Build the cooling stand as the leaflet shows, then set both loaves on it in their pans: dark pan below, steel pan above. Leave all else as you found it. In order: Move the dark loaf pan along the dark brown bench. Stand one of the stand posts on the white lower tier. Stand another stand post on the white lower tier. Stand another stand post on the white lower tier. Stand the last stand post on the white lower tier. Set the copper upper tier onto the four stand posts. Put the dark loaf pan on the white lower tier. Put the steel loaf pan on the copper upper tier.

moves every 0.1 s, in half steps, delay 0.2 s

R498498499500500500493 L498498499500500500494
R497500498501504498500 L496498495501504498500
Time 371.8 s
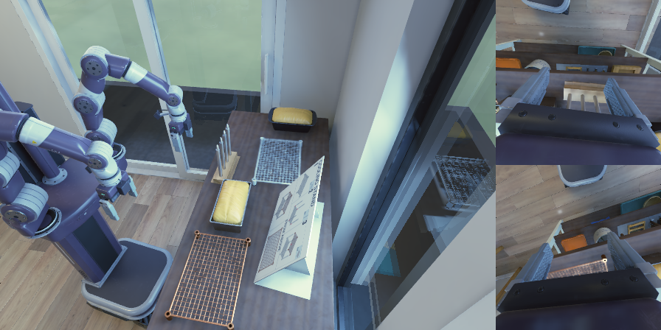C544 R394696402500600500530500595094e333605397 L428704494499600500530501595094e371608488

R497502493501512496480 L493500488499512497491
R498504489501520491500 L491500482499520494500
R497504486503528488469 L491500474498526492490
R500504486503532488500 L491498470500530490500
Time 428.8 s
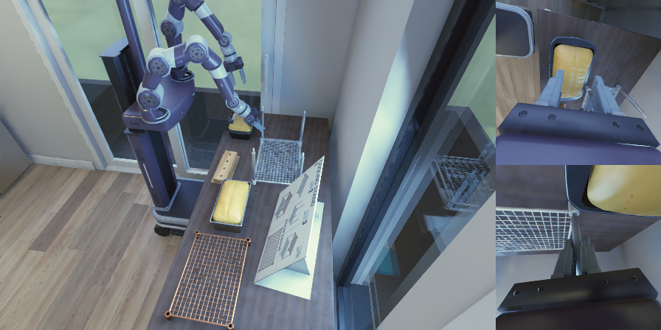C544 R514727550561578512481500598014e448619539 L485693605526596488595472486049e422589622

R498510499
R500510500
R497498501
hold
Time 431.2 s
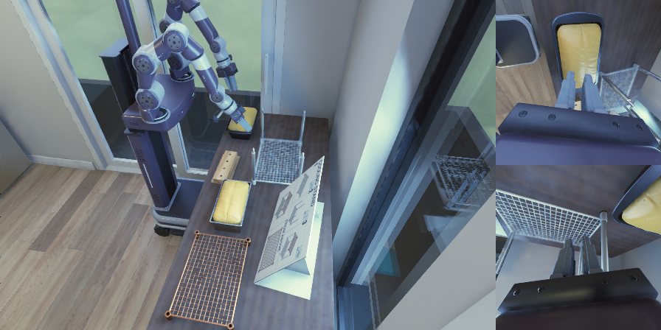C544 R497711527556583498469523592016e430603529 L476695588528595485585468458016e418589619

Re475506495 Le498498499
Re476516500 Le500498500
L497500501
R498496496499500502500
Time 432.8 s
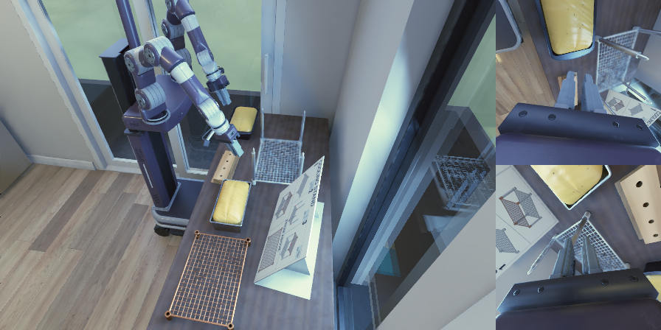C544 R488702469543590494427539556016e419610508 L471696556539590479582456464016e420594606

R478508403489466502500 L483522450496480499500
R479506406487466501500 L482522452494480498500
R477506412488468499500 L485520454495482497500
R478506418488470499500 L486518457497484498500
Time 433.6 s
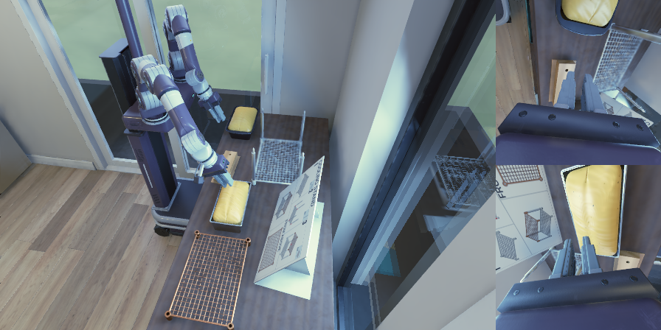C544 R480706433543590503410542514016e420624484 L465705536545588486588454488016e420604590

hold
hold
R497498501
hold
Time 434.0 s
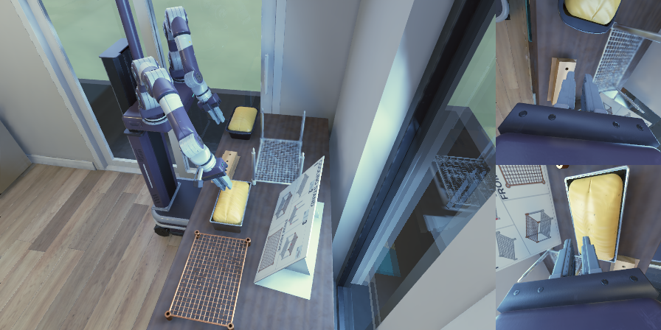C544 R480706432543590503410543512016e420625483 L465705536545588486588453489016e420605589

B500499500
B500494500
B500486500
B501477500
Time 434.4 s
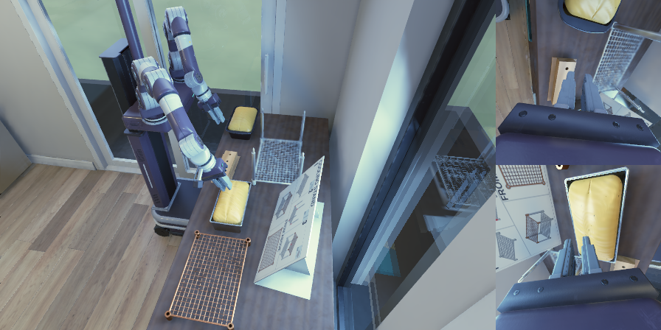C544 R480706431543590502410543512016e420625482 L465705535545588486588453489016e420605588

B501468500
B501460499
B500453499
B501447499
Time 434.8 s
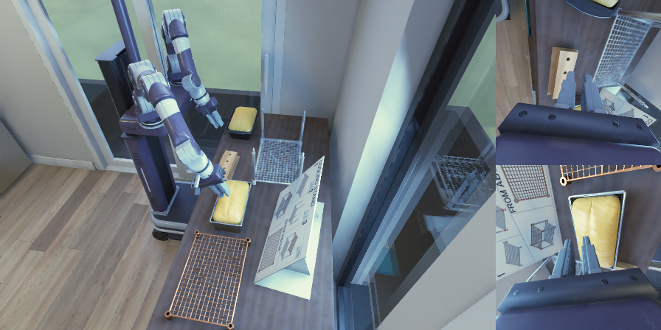C544 R478706419543590502410543512016e418625470 L463705523545588486588453489016e418605576

B501442500
B501438500
B501435499
R499498502 B501435499
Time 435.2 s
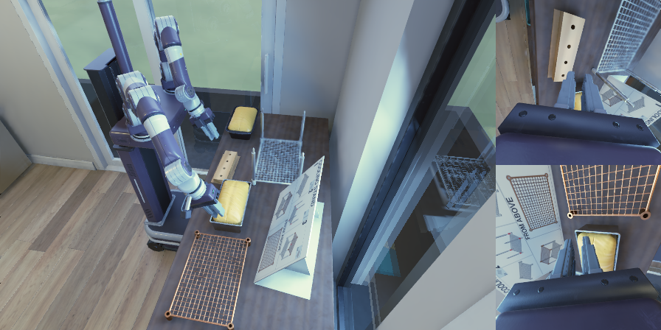C544 R474706395543590502410543512016e415625446 L460705499545588486588453488016e415605552

B501435499
B501437500
B501440500
B501444499
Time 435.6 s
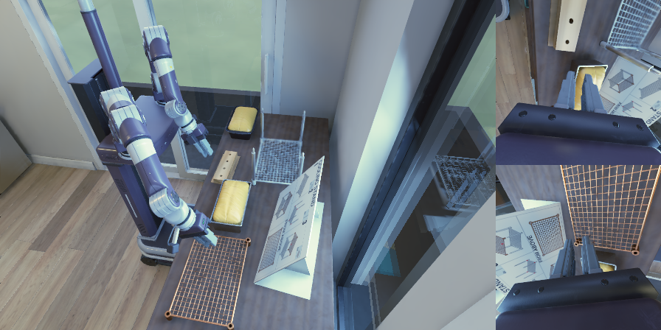C544 R469706364543590502410543512016e410625419 L455705468545588486588453488016e411605525

B501449499
B501455500
B500463500
B500472499
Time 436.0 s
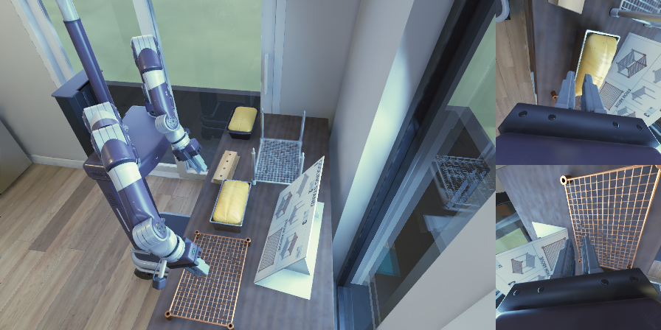C544 R466706345543590502410543512016e407625398 L452705449545588486588453488016e407605504

B500480499
B501489500
hold
hold
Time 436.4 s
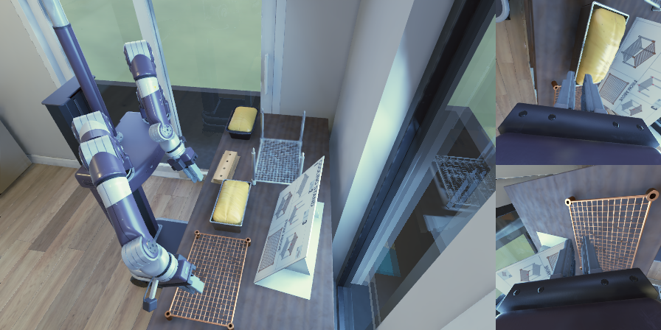C544 R464706336543590502410543512016e405624389 L450705440545588486588453488016e406605495

hold
hold
hold
hold
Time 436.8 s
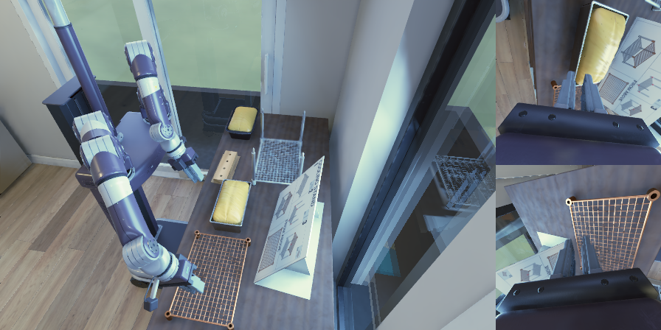C544 R464706337543590502410543512016e405625388 L451705441545588486588453488016e406605494

hold
hold
R497512491 L497514491
R496530473 L495532472
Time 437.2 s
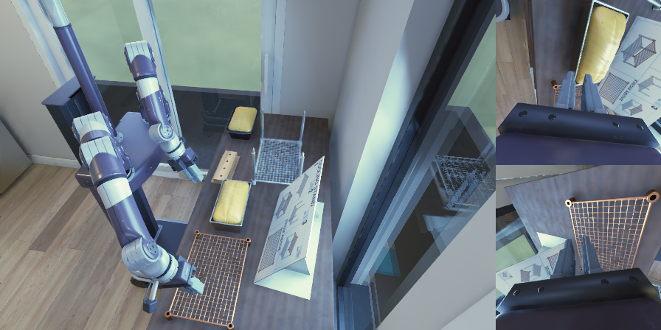C544 R464706336543590502410543512016e405625388 L451705440545588486588453488016e406605494

R494552455 L494550455
R494562445 L494562448
R493568442 L493568442
R493568442 L492568441
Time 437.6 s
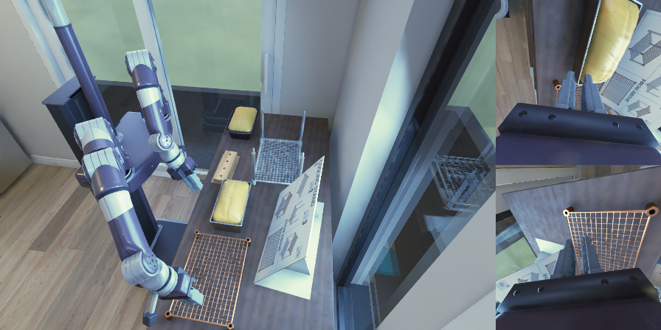C544 R464716328543590503410542512016e407635381 L450715432545588487588454488016e408613485

R493566447 L492566444
R493560449e505576457 L493562449
R494548459e503560463 L494548459
R495534472e502542475 L495534472
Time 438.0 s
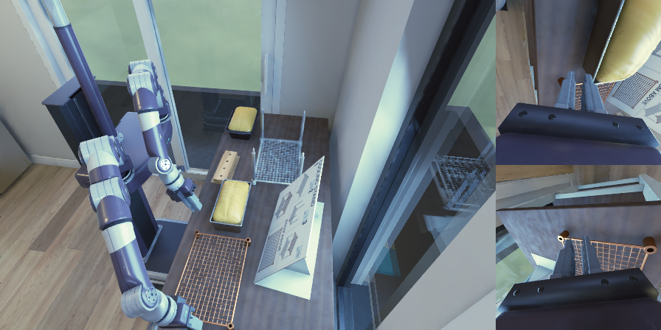C544 R463730316543590503410542512016e408651371 L449730420545588487588454488016e409627473

R496514488 L496516488
R498502499498500499500
L499498502
hold
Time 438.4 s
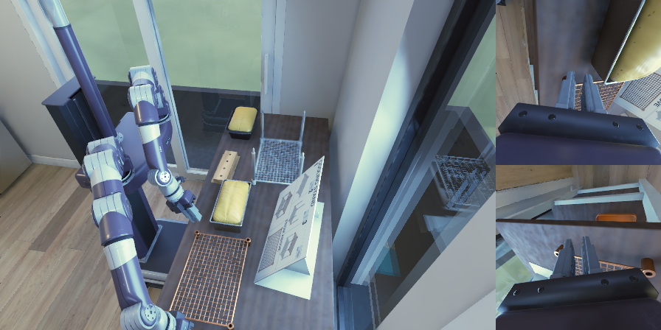C544 R462735312543590503410542512016e408656368 L448734416545588486588453488016e409631469

hold
hold
L506520499
L512544496
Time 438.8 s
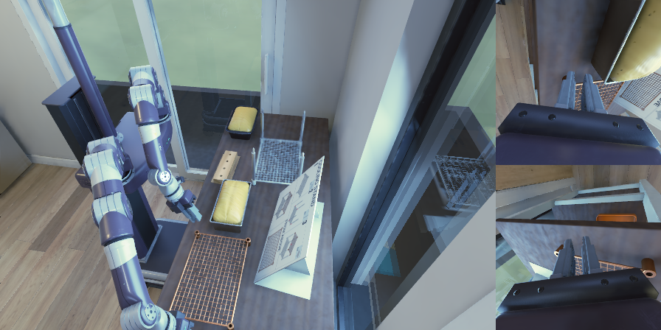C544 R462735312543590503410543512016e408657368 L448735416545588486588453488016e409632469

L515554488
L512546482
L505528472
L495508465
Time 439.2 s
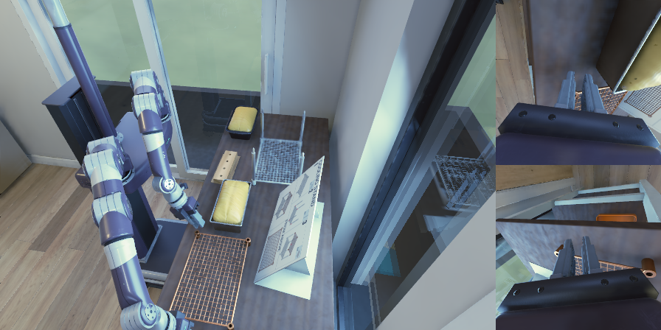C544 R463735312543590502410543512016e408657368 L451745413545588486588454488016e411641465

L491498460
L491498463
L495498479
L498498499
